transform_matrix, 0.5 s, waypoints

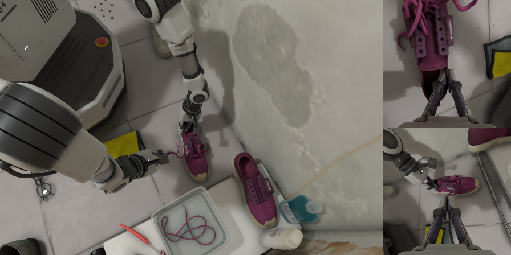R 534 -150 193, 39 64 -67, 60 -72 -35, 2. L 540 3 60, -12 -31 -94, -85 -46 26, 4. Camera 648 -360 947, -8 40 -91, 95 32 5
right matrix: 0.704 0.596 0.386 0.534 0.265 -0.724 0.636 -0.150 0.659 -0.346 -0.668 0.193; gripper: 0.002
left matrix: 0.516 -0.848 -0.123 0.540 -0.831 -0.461 -0.311 0.003 0.207 0.262 -0.943 0.060; gripper: 0.004

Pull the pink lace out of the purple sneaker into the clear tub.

right matrix: 0.711 0.595 0.374 0.461 0.265 -0.720 0.641 -0.140 0.651 -0.356 -0.670 0.119; gripper: 0.000
left matrix: 0.517 -0.848 -0.118 0.540 -0.828 -0.460 -0.320 0.003 0.217 0.263 -0.940 0.058; gripper: 0.000
